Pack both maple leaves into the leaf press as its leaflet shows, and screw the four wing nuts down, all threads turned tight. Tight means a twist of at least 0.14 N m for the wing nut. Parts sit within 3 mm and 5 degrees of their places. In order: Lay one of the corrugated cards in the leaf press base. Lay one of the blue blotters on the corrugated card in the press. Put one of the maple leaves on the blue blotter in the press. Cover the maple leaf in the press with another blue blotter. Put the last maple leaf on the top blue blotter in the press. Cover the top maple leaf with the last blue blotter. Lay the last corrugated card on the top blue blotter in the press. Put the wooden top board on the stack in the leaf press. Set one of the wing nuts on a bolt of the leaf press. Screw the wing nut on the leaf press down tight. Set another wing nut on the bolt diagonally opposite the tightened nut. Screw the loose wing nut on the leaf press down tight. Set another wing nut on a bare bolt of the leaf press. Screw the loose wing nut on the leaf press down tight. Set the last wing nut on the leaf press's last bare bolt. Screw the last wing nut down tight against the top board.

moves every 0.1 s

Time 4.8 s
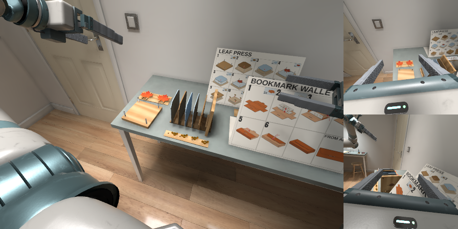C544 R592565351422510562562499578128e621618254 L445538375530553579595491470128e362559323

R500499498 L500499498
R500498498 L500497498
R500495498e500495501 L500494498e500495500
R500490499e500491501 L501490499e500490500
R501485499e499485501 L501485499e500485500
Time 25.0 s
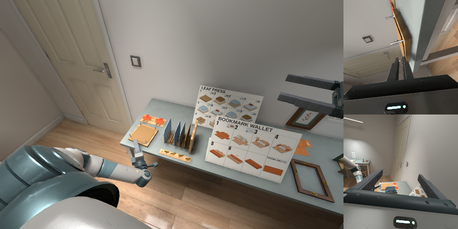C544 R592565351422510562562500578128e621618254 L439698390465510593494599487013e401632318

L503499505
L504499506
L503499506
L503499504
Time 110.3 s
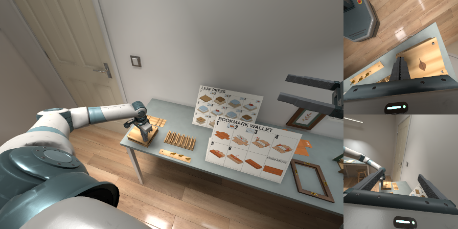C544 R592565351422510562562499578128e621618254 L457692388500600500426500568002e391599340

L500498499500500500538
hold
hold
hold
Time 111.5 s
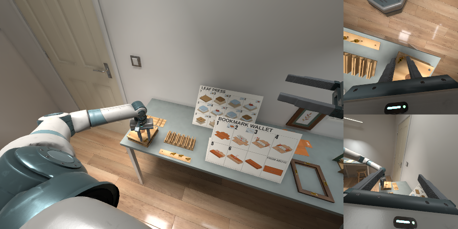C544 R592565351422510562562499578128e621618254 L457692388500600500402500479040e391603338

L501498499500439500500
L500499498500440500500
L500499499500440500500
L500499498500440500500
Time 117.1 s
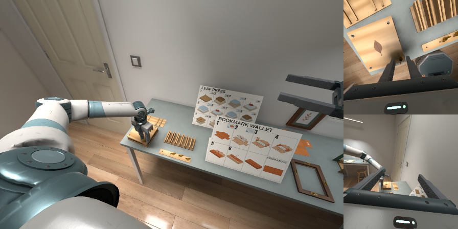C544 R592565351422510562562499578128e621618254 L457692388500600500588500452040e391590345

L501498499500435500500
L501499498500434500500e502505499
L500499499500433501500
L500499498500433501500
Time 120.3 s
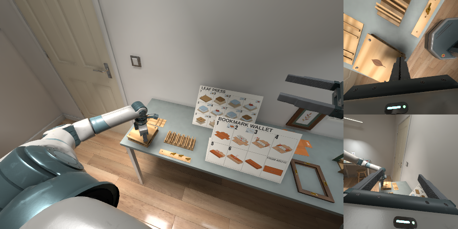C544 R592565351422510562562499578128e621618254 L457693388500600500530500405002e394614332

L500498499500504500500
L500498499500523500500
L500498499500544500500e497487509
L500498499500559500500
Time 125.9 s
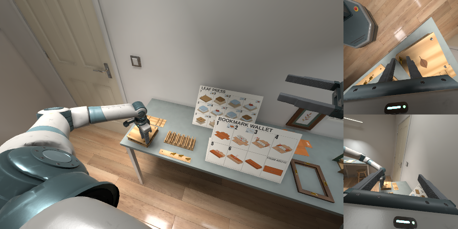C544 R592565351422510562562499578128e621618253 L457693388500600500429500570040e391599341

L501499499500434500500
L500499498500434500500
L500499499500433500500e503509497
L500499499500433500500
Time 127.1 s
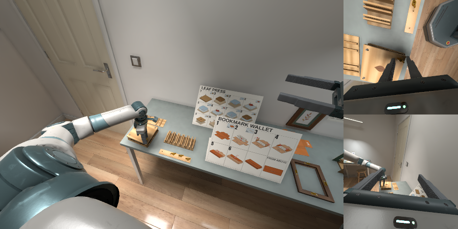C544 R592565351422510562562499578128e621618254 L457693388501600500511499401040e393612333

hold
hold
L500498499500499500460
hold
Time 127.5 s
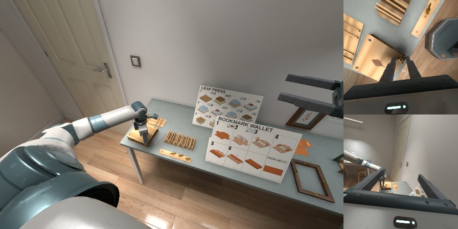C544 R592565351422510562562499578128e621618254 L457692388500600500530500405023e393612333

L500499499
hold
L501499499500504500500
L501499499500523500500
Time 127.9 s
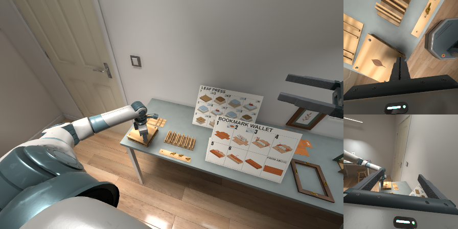C544 R592565351422510562562499578128e621618254 L457692388500600500530500405002e393612333

L501499499500544500500
L500499499500560500500
L500499499500565500500
L500499499500567500500
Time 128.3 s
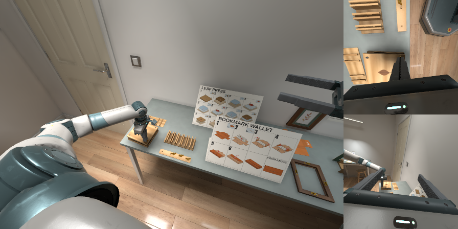C544 R592565351422510562562499578128e621618254 L457693388500600500477500403002e392608335

L500499499500567500500
L500499499500567499500
L501499499500566499500
L501499499500566500500e501487509
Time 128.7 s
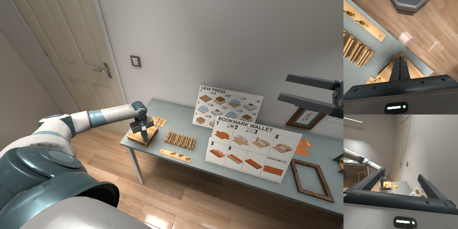C544 R592565351422510562562499578128e621618254 L457693388500600500408500460002e391604338

L501499499500567500500
L501499499500567500500
L501499499500567500500
L500499499500567499500
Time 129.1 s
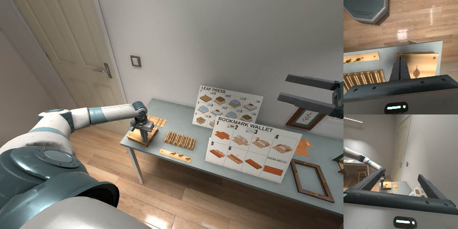C544 R592565351422510562562499578128e621618254 L457693388500600500408500540002e391600340

L500499499500567499500
L500499499500566500500
L501499499501566500500
L501499499501567500500
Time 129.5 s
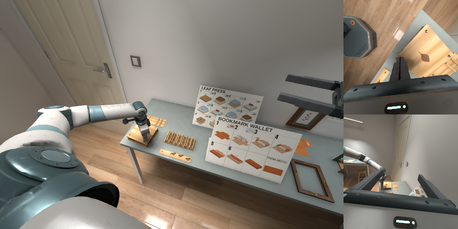C544 R592565351422510562562499578128e621618254 L457693388500600500466500594002e391597342

L501499499501567500500
L501499499500567500500
L501499499500567499500
L501499499500567499500
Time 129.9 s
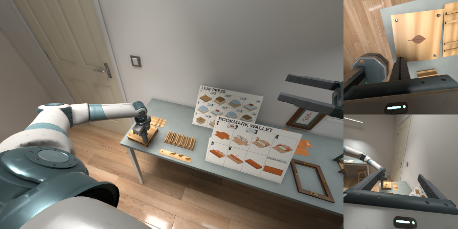C544 R592565351422510562562499578128e621618254 L457693388500600500547500589002e391595343

L500499499500567499500
L500499499500567500500
L501499499500567500500e503493506
L501499499500566499500
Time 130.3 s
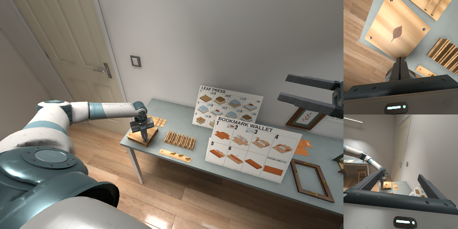C544 R592565351422510562562499578128e621618254 L457693388499600500597501526002e391592345

L501499499500566499500
L501499499500567499500
L500499499500563500500
L500499499500544500500
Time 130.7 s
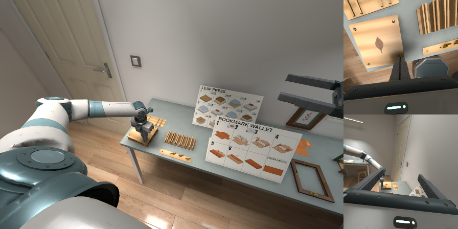C544 R592565351422510562562499578128e621618254 L457693388500600500585500448002e392590346

L500499499500522500500
hold
hold
hold
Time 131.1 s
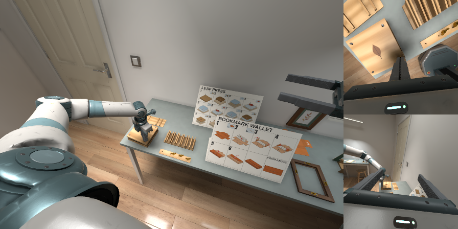C544 R592565351422510562562499578128e621618254 L457693388500600500574500432002e392589346

L501499499500500500538
hold
hold
L500499499
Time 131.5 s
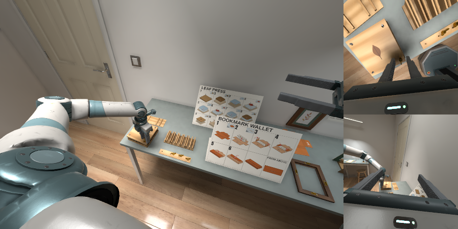C544 R592565351422510562562499578128e621618254 L457693388500600500574500432040e392590346

L500499499500496500500
L500499499500477500500
L500498498500456500500
L500498498500441500500
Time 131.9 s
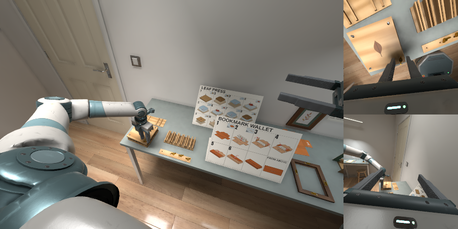C544 R592565351422510562562499578128e621618254 L457693388500600500588500452040e392590346

L500498498500435500500
L500499499500434501500
L500499499500433501500
L500499499500433500500e502505499
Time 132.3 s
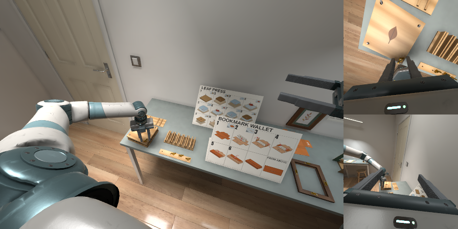C544 R592565351422510562562499578128e621618254 L457693388500600500598500520040e391592344

L500499498500433500500
L501498499500433500500
L501499498500434501500
L500499498500434501500
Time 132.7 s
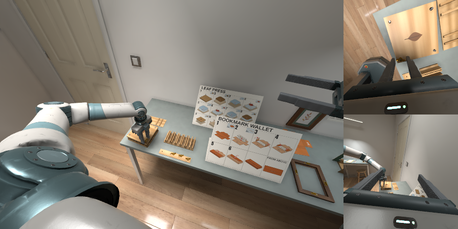C544 R592565351422510562562499578128e621618254 L457693388500600500543500590040e391594343

L500499499500433501500
L500499499500433500500
L500499499501433500500
L500499498500433500500
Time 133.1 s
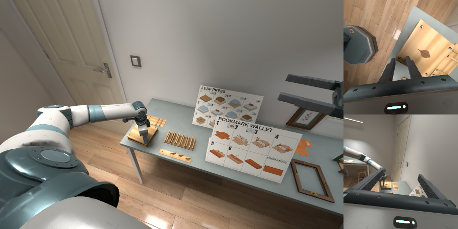C544 R592565351422510562562500578128e621618254 L457693388500600500472500596040e391597342

L500498498500434500500
L500499499500434500500
L501499499500434500500e504508498
L501499499500433500500
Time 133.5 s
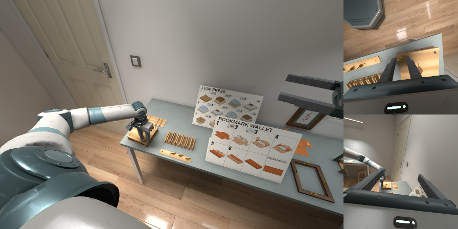C544 R592565351422510562562499578128e621618254 L457693388500600500407500536040e391600340

L500498499500433500500
L500499498500433500500
L500498499500433500500
L500499498500433500500
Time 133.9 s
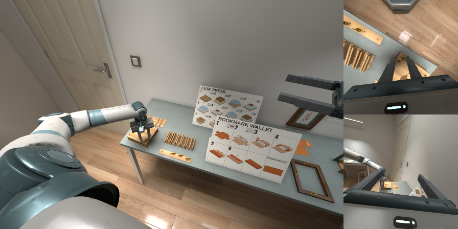C544 R592565351422510562562499578128e621618254 L457693388500600500410500456040e391604338

L500499499500433500500
L500499499500434500500
L501499499500434500500
L500498499500434501500e506514494
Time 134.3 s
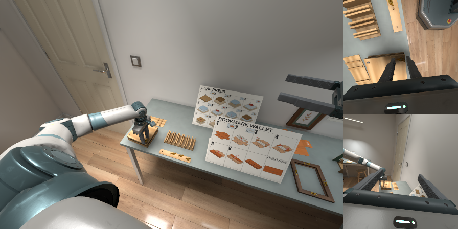C544 R592565351422510562562499578128e621618254 L457693388501600500471500404040e392609335

L500499498500437501500
L500499498500456500500
L500499498500477500500
hold
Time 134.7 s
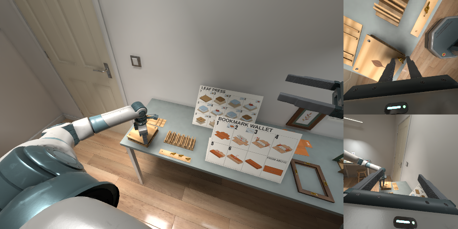C544 R592565351422510562562499578128e621618254 L457693388500600500529500404040e393612333

L501498499500499500460
hold
hold
L500499499
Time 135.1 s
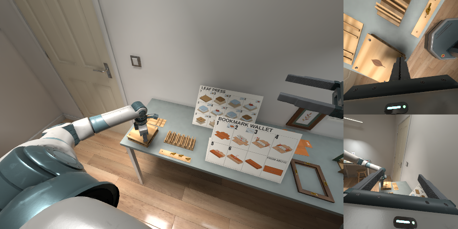C544 R592565351422510562562499578128e621618254 L457693388500600499530499405002e393612333

L500499499501504500500
L500499499501523500500
L500499499500545500500
L500499499500560500500
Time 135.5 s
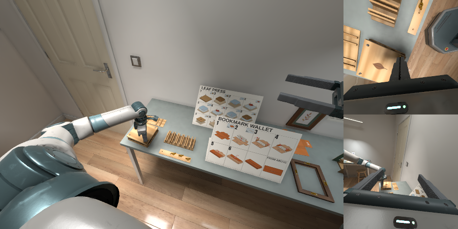C544 R592565351422510562562499578128e621618254 L457693388500600500506500400002e393611334

L500499499500565500500
L500499499500567500500
L500499499500567500500e500486510
L500499499500567500500
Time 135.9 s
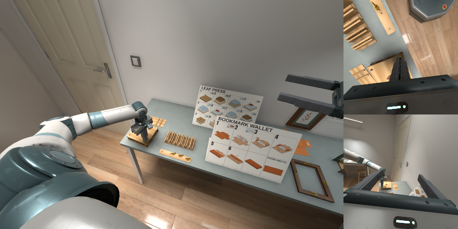C544 R592565351422510562562499578128e621618254 L457693388500600500432500427002e392606337

L500499499500567500500
L500499499500567500500
L500499499500567500500
L500499499500567500500
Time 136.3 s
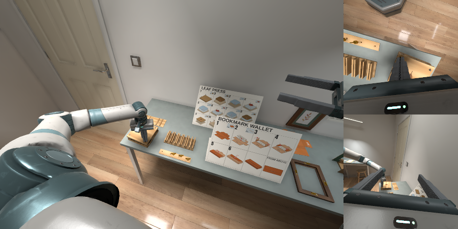C544 R592565351422510562562499578128e621618254 L457693388500600500400500490002e391602339

L501499499500567500500
L501499499500567500500
L501499499500567499500
L501499499500567499500
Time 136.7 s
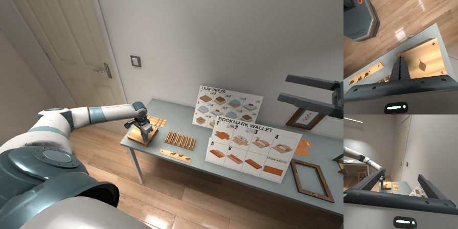C544 R592565351422510562562499578128e621618254 L457693388500600500433500574002e391599341

L501499499500568500500
L501499499501568500500
L501499499501567500500
L501499499500567500500e503492507
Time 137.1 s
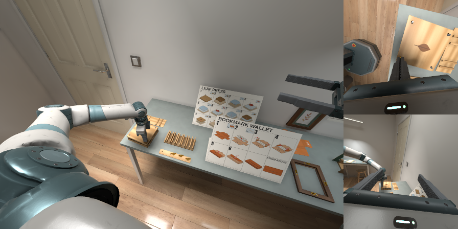C544 R592565351422510562562499578128e621618254 L457693388500600500509500600002e391596343

L501499499500567500500
L501499499500567499500
L501499499500567499500
L501499499500567499500
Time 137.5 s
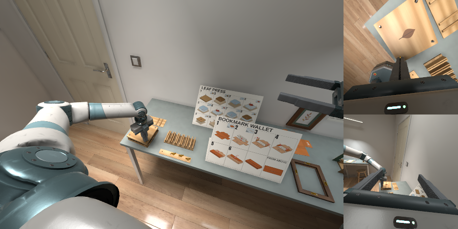C544 R592565351422510562562499578128e621618254 L457693388500600500579500561002e391593344

L501499499500567500500
L501499499500568500500
L501500499500568499500
L501500499500567499500
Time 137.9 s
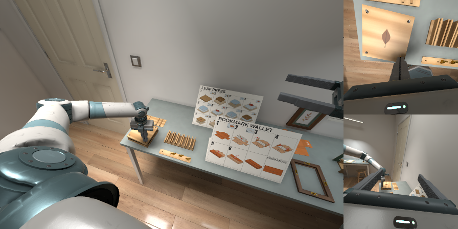C544 R592565351422510562562499578128e621618254 L457693388500600500600500492002e392591345

L500500499500563500500
L500499499500544500500
L500499499500523500500
hold
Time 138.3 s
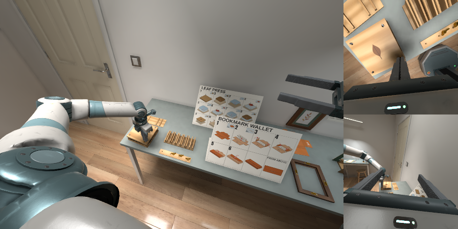C544 R592565351422510562562499578128e621618254 L457693388500600500574500433002e392590346

hold
hold
L500499499500501500538
hold
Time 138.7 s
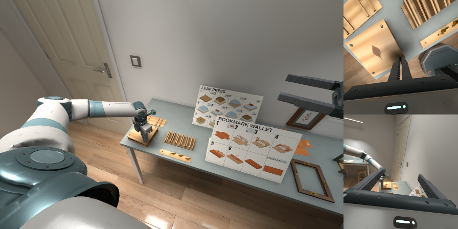C544 R592565351422510562562499578128e621618254 L457693388500600500572500430023e392590346

hold
hold
L500499498500497500500
L500498498500477500500
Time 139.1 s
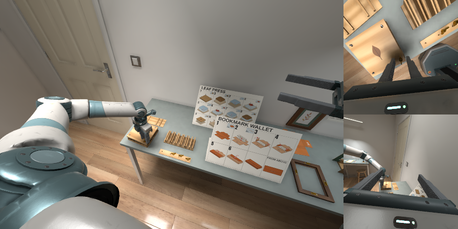C544 R592565351422510562562499578128e621618254 L457693388500600500574500432040e392590346

L500497499500455500500
L500497499500440500500e502503500
L501497499500434500500
L501497499500433501500
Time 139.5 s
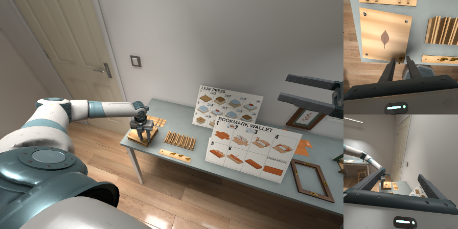C544 R592565351422510562562499578128e621618254 L457693388500600500600500497040e391591345

L500497498500432501500
L500498499500432500500
L501497498500436500500
L508488495500453500500
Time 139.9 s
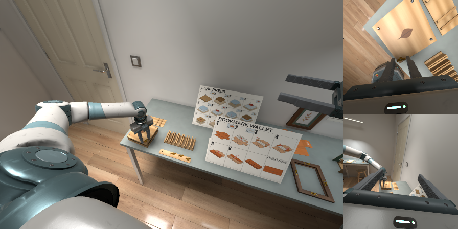C544 R592565351422510562562500578128e621618253 L457692388500600500577500564040e391593344

L517479492500471500480
L532481487500481500500
L544489483500481500500
L552498480500479501500
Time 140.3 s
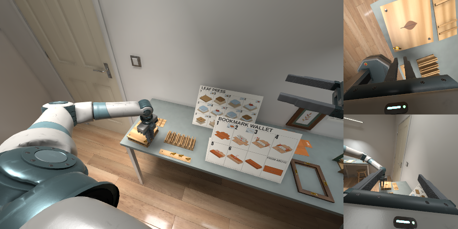C544 R592565351422510562562499578128e621618254 L467687384501600500552500585020e394595346

L554503479500477501500
L554507478500477500500
L553510478500477500500
L552513478500477500500e543528505
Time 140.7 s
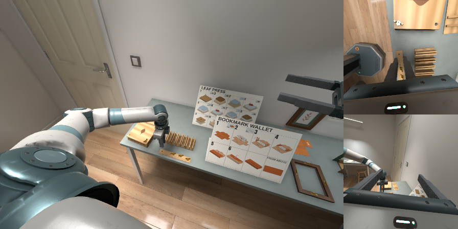C544 R592565351422510562562500578128e621618253 L485689377500600500526500596020e407605348

L550515479500478500500
L542517483500482500500
L531518487500486500500
L517513492
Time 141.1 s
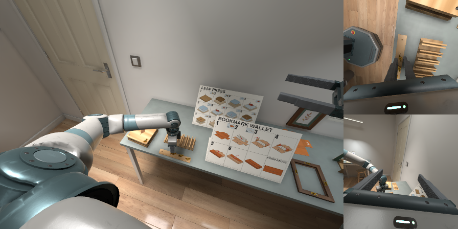C544 R592565351422510562562500578128e621618254 L501695371500600499503501600020e420614348

L507506496
hold
hold
hold
hold
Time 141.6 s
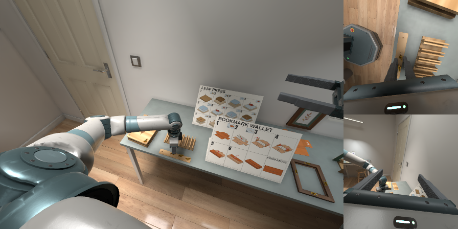C544 R592565351422510562562499578128e621618254 L503697371500600500500500600020e422615348

hold
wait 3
L500507499501499500500
L499515498
L499518498500498500500
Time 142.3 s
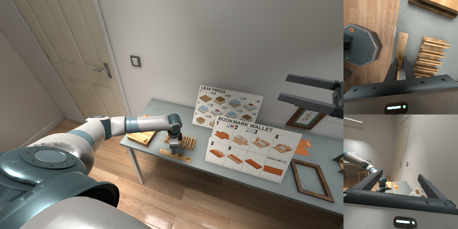C544 R592565351422510562562499578128e621618254 L503699371500600500499500600020e422616347

L500515499
L500509500
hold
hold
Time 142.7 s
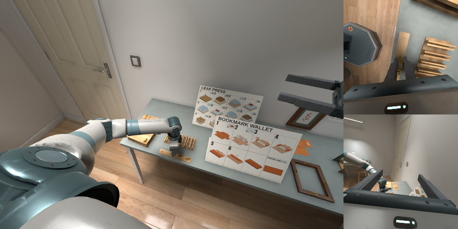C544 R592565351422510562562499578128e621618254 L503704371500600500498500600020e423618346

hold
L500499498500500500480
hold
hold
